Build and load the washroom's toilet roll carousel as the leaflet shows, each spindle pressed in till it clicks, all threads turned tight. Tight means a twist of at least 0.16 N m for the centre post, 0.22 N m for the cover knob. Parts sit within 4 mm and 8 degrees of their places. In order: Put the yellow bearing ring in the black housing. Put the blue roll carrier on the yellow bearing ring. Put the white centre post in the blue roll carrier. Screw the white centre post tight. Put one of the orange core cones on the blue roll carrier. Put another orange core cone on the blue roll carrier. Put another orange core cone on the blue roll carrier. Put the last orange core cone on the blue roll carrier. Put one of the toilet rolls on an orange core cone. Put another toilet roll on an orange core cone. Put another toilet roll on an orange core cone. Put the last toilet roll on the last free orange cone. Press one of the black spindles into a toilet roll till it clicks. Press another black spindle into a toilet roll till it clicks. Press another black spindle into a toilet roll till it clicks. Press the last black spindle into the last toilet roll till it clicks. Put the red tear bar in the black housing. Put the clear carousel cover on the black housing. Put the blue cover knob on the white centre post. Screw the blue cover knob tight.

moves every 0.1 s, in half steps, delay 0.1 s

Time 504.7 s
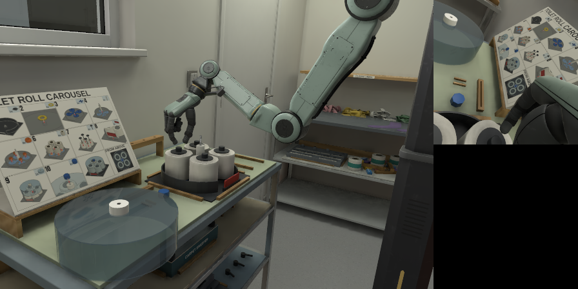C516 R473579528500600500412500452000t521541646i522568647m508553586r487548576e563556504

R500524500t499490502
R500514500m500500501
hold
hold
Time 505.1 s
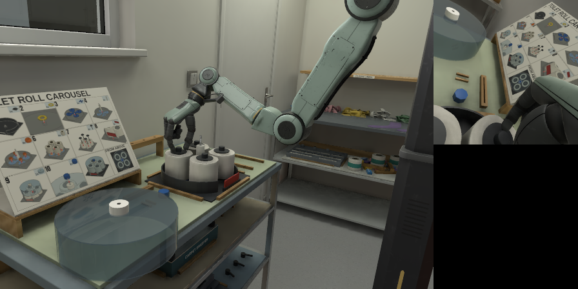C516 R472583528500600500412500452017t520531649i520581650m508553590r487548580e564556503

Ri500501500
Rt500503500i500499500
Rt500506500i500495500
Rt500505500
Rt500504500i501495500
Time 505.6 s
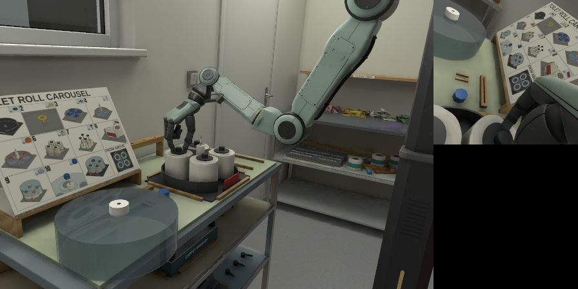C516 R472583528499600500412500452011t520535649i520578650m508553590r487548580e564556503

Rt500504500i501494500
hold
Rt500504500i500499500
Rt500502499i500495498
Rt500506498i501491497m500500498r500500497
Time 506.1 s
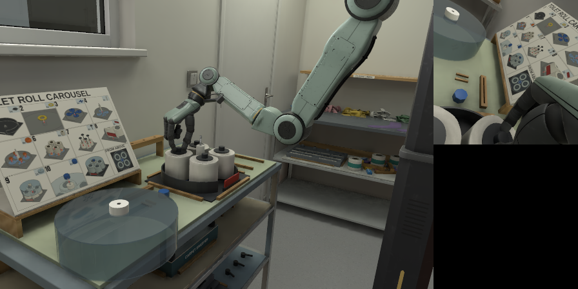C516 R472583528499600500412499452007t520538649i521575650m508553590r487548580e564556503

Rt501510497i502486496m500500496r500500496
hold
Rt501510497m500500496r500500496
Rm500500496
R501500498m500500496r500500497
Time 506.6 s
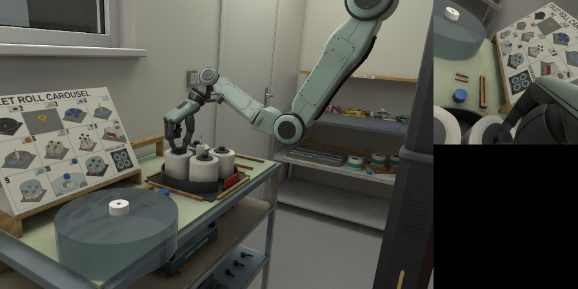C516 R472583528499600500412499452006t520539648i521574650m508553585r487549575e564556503

Rm500500496r500501497
hold
Rm500500496r500501497
hold
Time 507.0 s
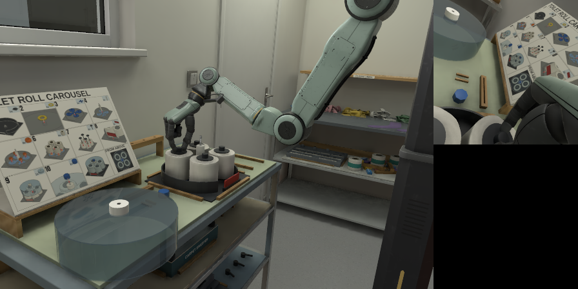C516 R472583528499600500412499452006t520539648i521574650m508553580r487549571e564557503

Ri502489497m500500497r500501497
Rm500501497
R501500498
Rr500501499
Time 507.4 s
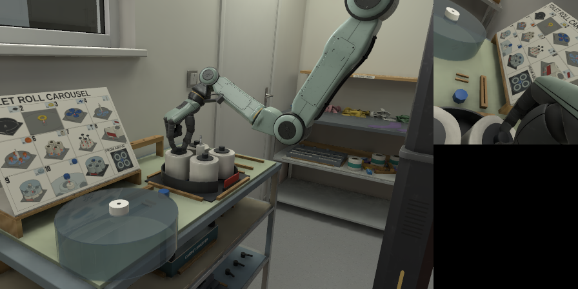C516 R472583528499600500412499452006t520539648i521574650m508554576r487551568e564557503

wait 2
Rt501505499i501494499
Rt501500500i500499500
Rt500499500i500501500r500499500
hold
Rt500499500i500501500
Rt500499500i500501500
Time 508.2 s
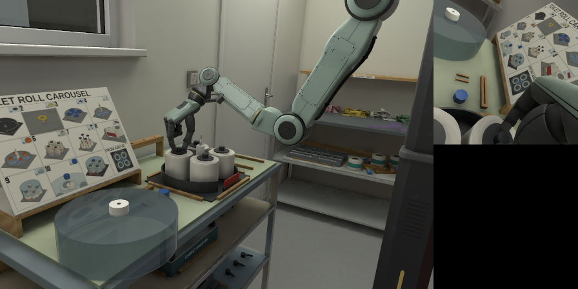C516 R473583528500600500412500452009t520537648i521576651m508554575r487551567e564557503

Rt500496500i499504500
Rt500497500i499504500
Ri499504499
Ri500503499
Ri500501500
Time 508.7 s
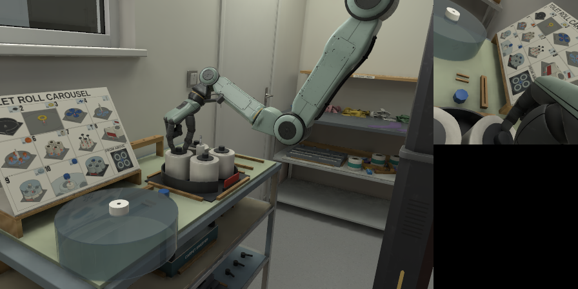C516 R473583528500600500412500452014t520534648i520580650m508554575r487551567e564557503

Rm500499506r500499506
R501488498t500499500m500497509r500499508
R501468498i500499500m500498509r500499507
R500466500m500501505r500499506
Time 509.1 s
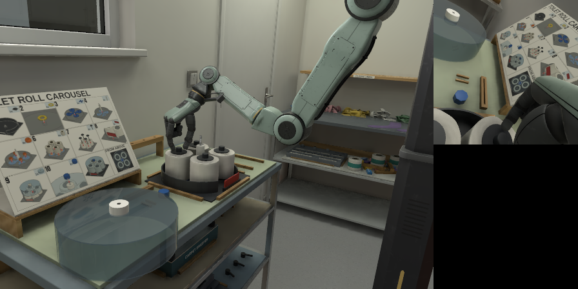C516 R473580527499600500412500452014t520533648i520581650m508551584r487549575e563556503

Rm500502504r500499504
Rm500500503
Rm500500503r500500502
R500498500m500500502
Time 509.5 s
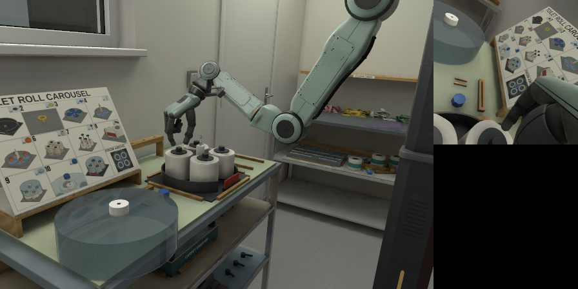C516 R473578528500600500412500452014t519533648i521580650m508552588r487548579e563556504

R491496488500504500500t500496500i499503500
R476494463500512500500t500492500i499507500m500500501
R462494438500518500500t500489500i499510500
R452492423502522501500t500489500i499511500
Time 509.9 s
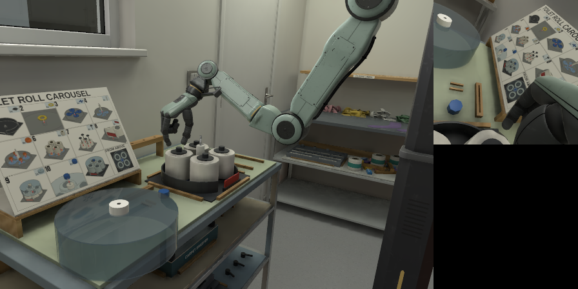C516 R468577520500600500409500459025t519526648i520587650m508553589r487548580e562556500

R449494417500524500500i500507500
R448496414500526500500
R449496417501526503500
R449496417501524503500
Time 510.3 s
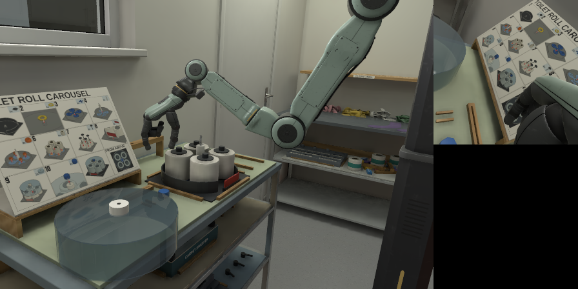C516 R456576501500600501402500478035t519519648i520593650m508552589r487548580e558556491

R447496416499524502500
R447496416499524502500
R448496419500524500500
R450496420500524500500
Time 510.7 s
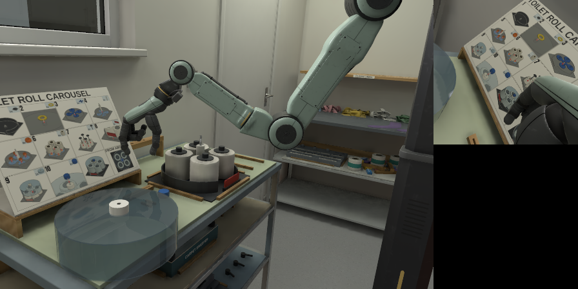C516 R444575483501600500400501497035t519519648i520594650m508552589r487548580e552554483

R455496427501522503500
R463498441501518503500
R477498461499512502500
R490498485
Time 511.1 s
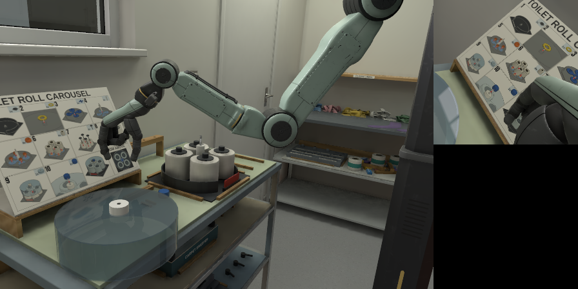C516 R436574469500600500401500511035t519519648i520594650m508552589r487548580e546550476

hold
hold
R502500501
hold
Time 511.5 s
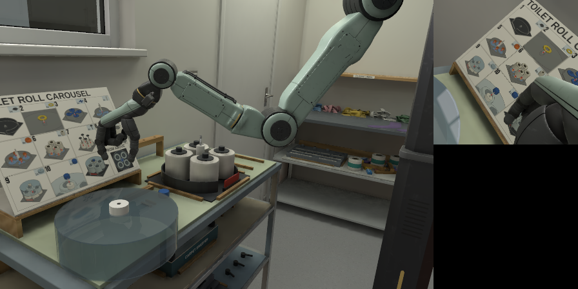C516 R436574469500600500401500511035t519519648i520594650m508552589r487548580e546550476

B499500500
B493500500
B480500500
B467500500
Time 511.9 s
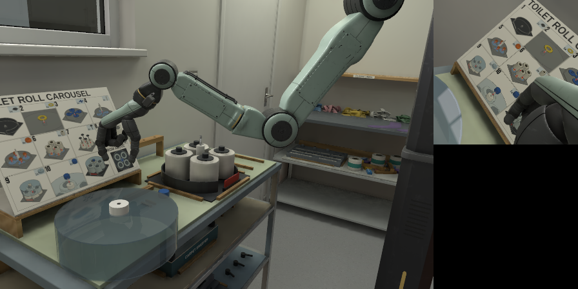C516 R438575468500600500401500511035t519519648i520594650m508552589r487548580e549550473

B457500500
B452500500
B451500500
B456500500
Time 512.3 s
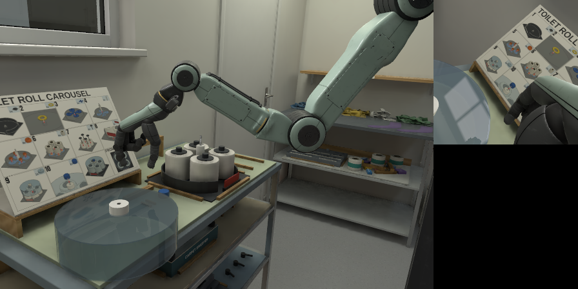C516 R454574456499600500401499511035t519519648i520594650m508552589r487548580e561550465

B464500500
B476500500
B490500500
hold
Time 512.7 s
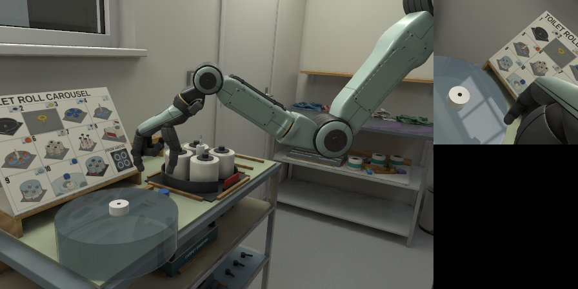C516 R466574448499600500401499511035t519519648i520594650m508552589r487548580e575550455

hold
hold
hold
hold
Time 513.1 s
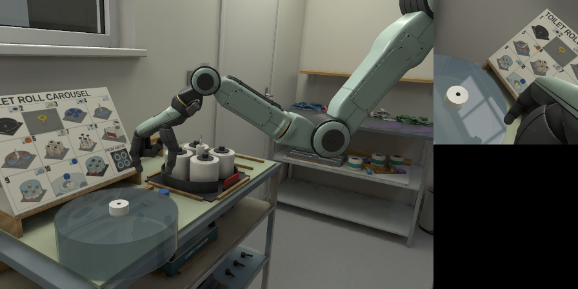C516 R464575449500600500401500511035t519519648i520594650m508552589r487548580e575550456

hold
hold
hold
hold
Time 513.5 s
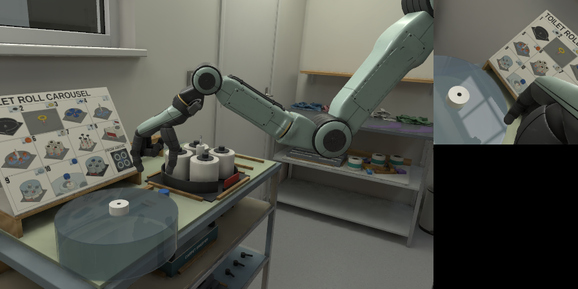C516 R464575449500600500401500511035t519519648i520594650m508552589r487548580e575550455

R488504477500502500500
R473512454500504500500
R460518437500506500500
R453520431500508500500
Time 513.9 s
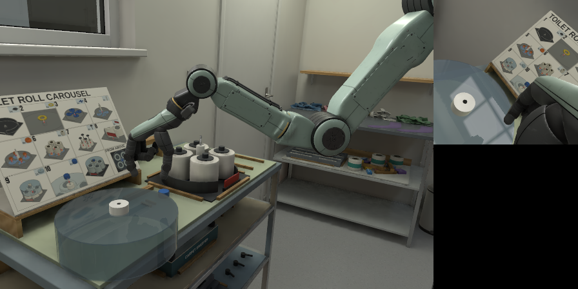C516 R461576442500600500401500513035t519519648i520594650m508552589r487548580e572549453

R454520432500506500500
R461518436499506502500
R470512448
R477510461501504503500
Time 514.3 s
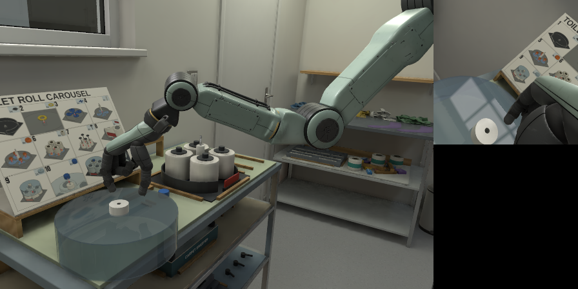C516 R450581427500600500402500518035t519519648i520594650m508552589r487548580e563541444

R486506480
R496502495
R500498500
hold
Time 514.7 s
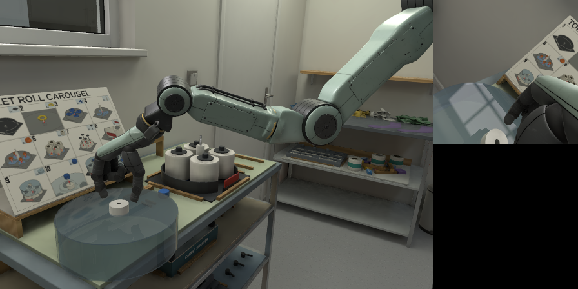C516 R448582424500600500402500520035t519519648i520594650m508552589r487548580e562539443

hold
hold
R499518502
R498534503
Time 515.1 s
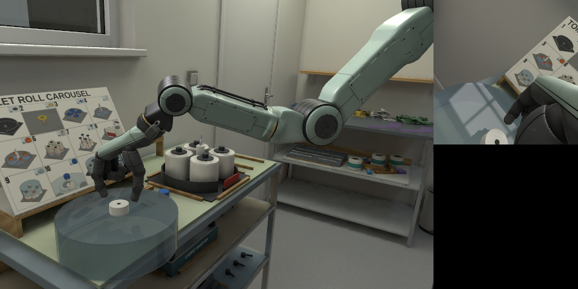C516 R448583424499600500402499519035t519519648i520594650m508552589r487548580e562539443

R499536502
R499526502
R500514500
hold
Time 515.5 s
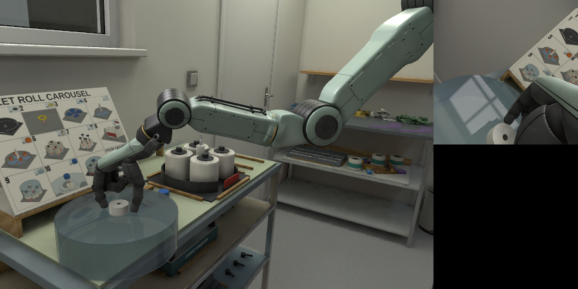C516 R448589424499600500402499519035t519519648i520593650m508552589r487548580e562540443

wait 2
Rt500503500i500498499
Rt500506500i500495500
hold
Ri500496500
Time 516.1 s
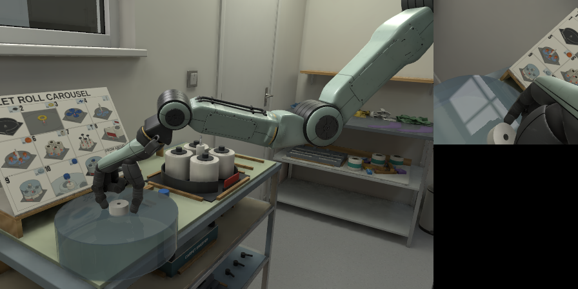C516 R448589424499600500402499519033t519521648i520591650m508552589r487548580e562540443

Rt500503500i500495500
Rt500503500i500495500
Rt500503500i500495500
Rt500504500i500495500
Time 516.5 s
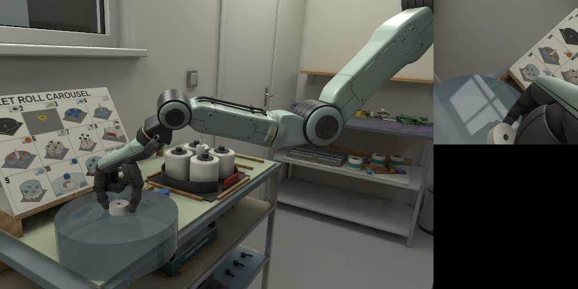C516 R448589424499600500402499519025t519526648i520586650m508552589r487548580e562540443

Rt500504500i500499500
Rt500506499i501492498r500500499
Rt501520495i503478494m500500497r500500497
Rt503533489i506465488m500500496r500500496
R502498501t504535488i507463487
R502476501t504536488i507463487m500500496r500500497
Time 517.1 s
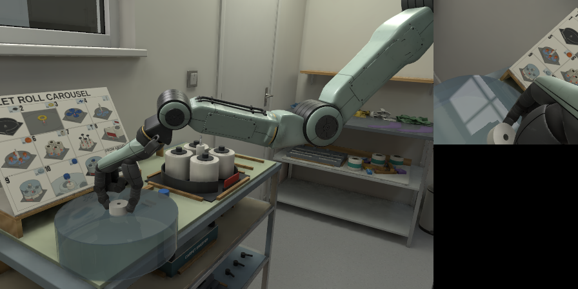C516 R448589424499600500402499520020t520529648i521584650m508553586r487548576e563540443

R501452505t502535488i503462486m500500496r500500497
R508432526i492464485m500500496r500500497
R519424551t517533489i488466485m500500496r500501497
R528430572t521535488i498465485m500500496r500501497
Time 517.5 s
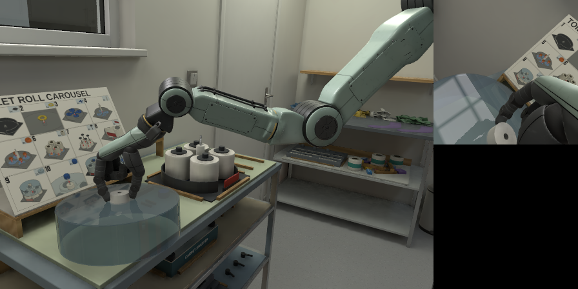C516 R450578428499600500402499519019t511529648i526582650m508553581r487549573e563541445

R532442584t515537487i501466486m500500496r500501497
R534448589
R535450587t503538486i505466487m500501498r500501498
R534448589
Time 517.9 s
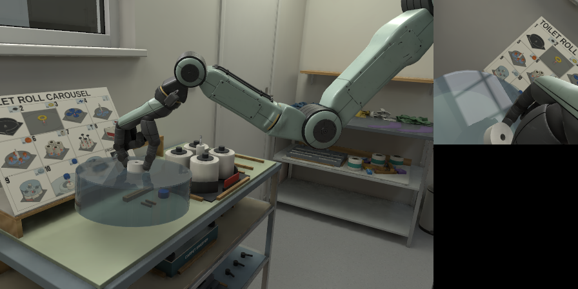C516 R457566446499600500402499520021t528528649i523582650m508553577r487550569e567545454

R535448590
R535448590t499537487r500501499
R534448589
R534448589
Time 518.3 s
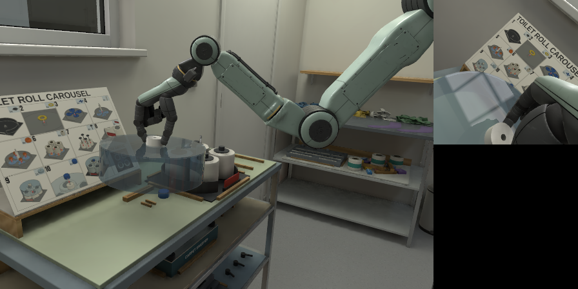C516 R465555466499600500402499519021t527528649i520582650m508554576r487551568e568545463

R534448589t498537487
R534448589
R535450590
R537456591
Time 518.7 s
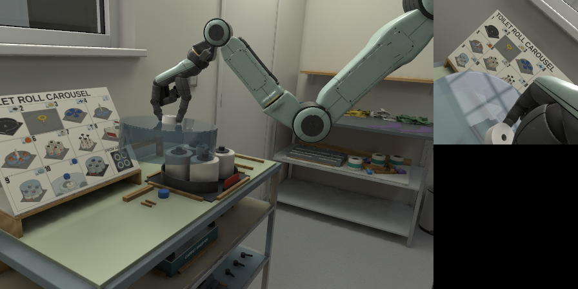C516 R472544485499600500402499519021t524528648i520583650m508554576r487551568e567544473

R536462593
R537470596
R538480597
R538488597t500537487i506464486
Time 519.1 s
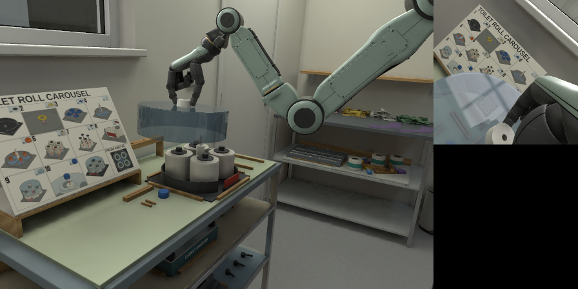C516 R481537506499600500402499519021t523528648i520583650m508554576r487551568e568541485

R538498597
R537516591
R533534582
R523564553
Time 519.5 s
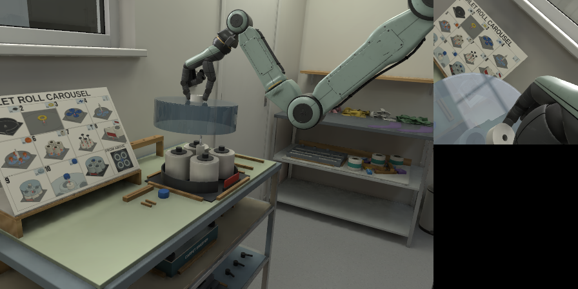C516 R489539527499600500402499519021t521528648i520583650m508554576r487551568e574542495

R509588524
R501594505
R501584498
R501568498
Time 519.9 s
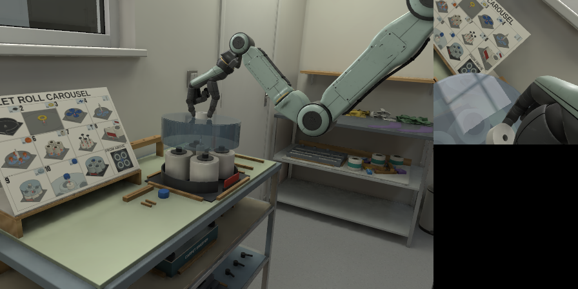C516 R491558533500600500402500519021t521528648i520583650m508554576r487551568e582549491

R501548498
R501522498
R501506498
hold
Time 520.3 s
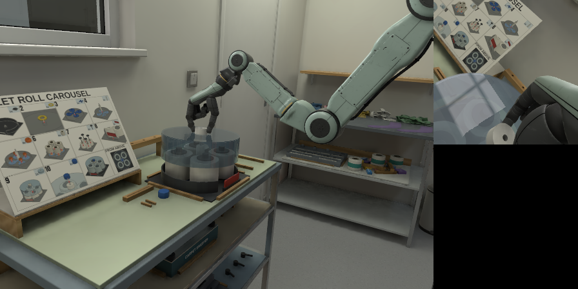C516 R491567533500600500402500519021t521528648i520583650m508554576r487551568e585551489

hold
hold
hold
R500498500503500499500
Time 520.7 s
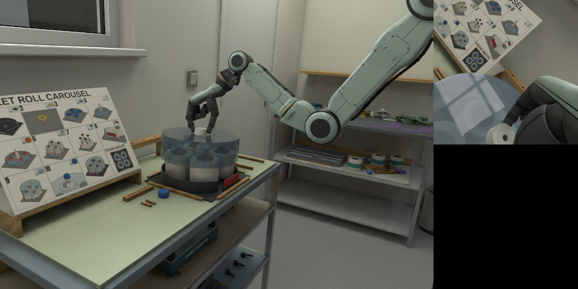C516 R491567533499600500402499519021t521528648i520583650m508554576r487551568e585551489

R500498500509500496500
R499500497509500496500
R499504497
R501508498501500498500
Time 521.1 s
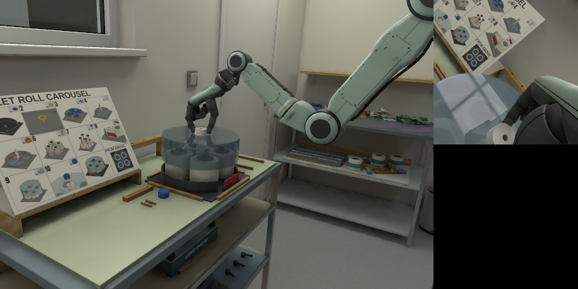C516 R491568533501600505402500520021t521528648i520583650m508554576r487551568e584551488

R502510501
R500510500
R500510500
R501508498
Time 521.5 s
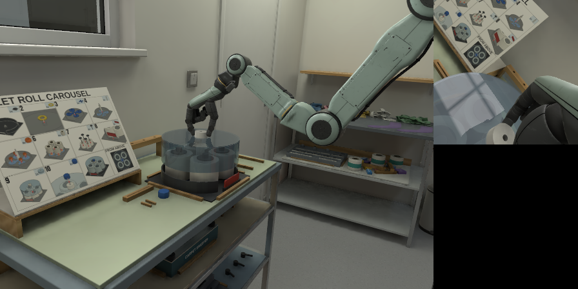C516 R491571533502600505402501520021t521528648i520583650m508554576r487551568e585552487

R501508498
R500510500
R502510501
R502508501
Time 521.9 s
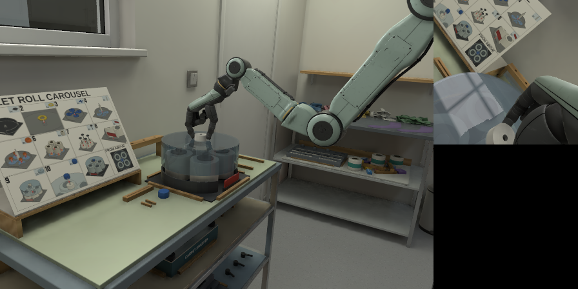C516 R491573533502600505402501520021t521528648i520583650m508554576r487551568e586552487

R500508500
R501508498
R501508498
R500508500t502536487
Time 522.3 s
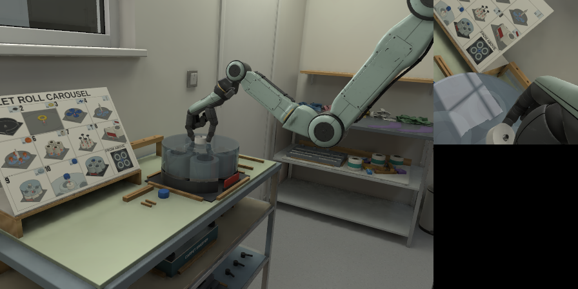C516 R491576533502600505402501520021t521528648i520583650m508554576r487551568e587553486

R500508500
R500504500
hold
hold
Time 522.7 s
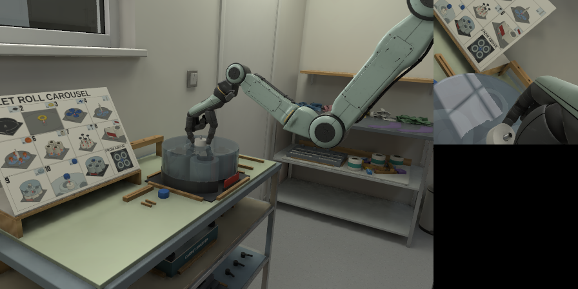C516 R491577533502600505402501520021t519528648i520583650m508554576r487551568e587553486

R501500498t502530491i504471490
Rt501512498i502488498
R502498501t501500500i501500500
Rt500499500i501500500
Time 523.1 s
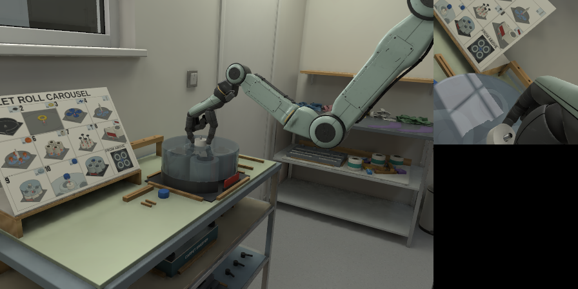C516 R491577533502600505402501520022t519527649i520583650m508554576r487551568e587553486

R500500500i500501500
Rt500500499
Rt500498500i499502500
Rt500494500i499506500m500499503r500499503
Rt500493500i499509499m500500507r500499506
Rt501496500i500506499m500500507r500499506
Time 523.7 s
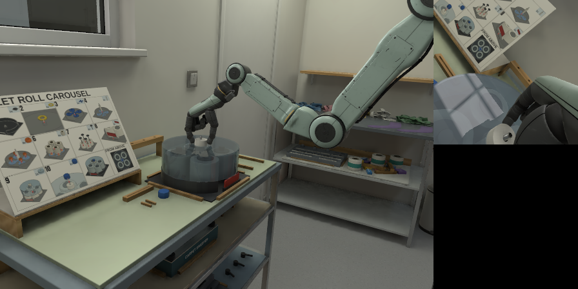C516 R491577533502600505402501520030t519522648i520589650m508553578r487551569e587553486

Rt501499500i500501500m500500507r500499507
Rt500501500m500499506r500499506
R500498500m500499505r500499505
R500490500
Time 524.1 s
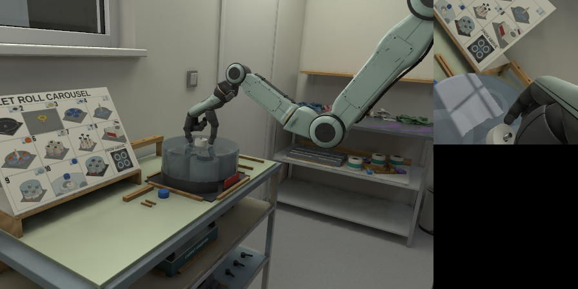C516 R491577533502600505402501520034t519520648i520592650m508552587r487549578e587553486

R500480500
R500472500
R500470500
R500480500m500500501
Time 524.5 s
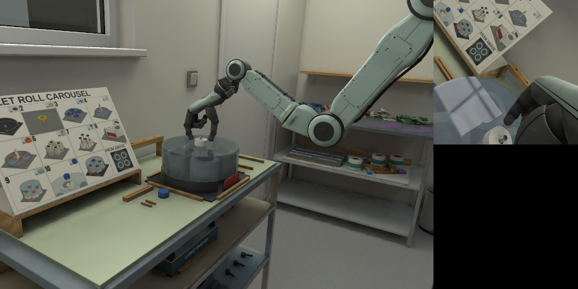C516 R491572533502600505402501520033t519520648i520592650m508552589r487549580e585552487

hold
R500500500
hold
R499500497t500501500i500498500
R485496475503500499500t500504500i500495500
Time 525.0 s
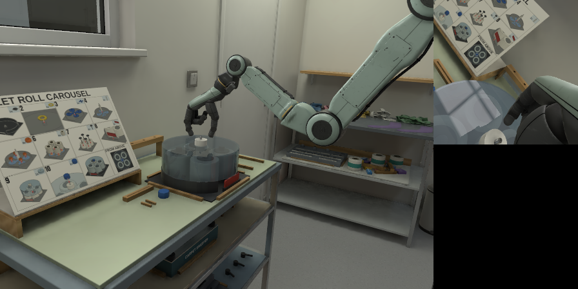C516 R491571532502600505402501520033t519520648i520591650m508552590r487549580e585552487

R468492449506500501500
R453490426509500501500t500504500
R446492415508500498500t501507500i501492499m500500499r500500499
R441496410508500498500t500499500i500499500m499500500r500499500
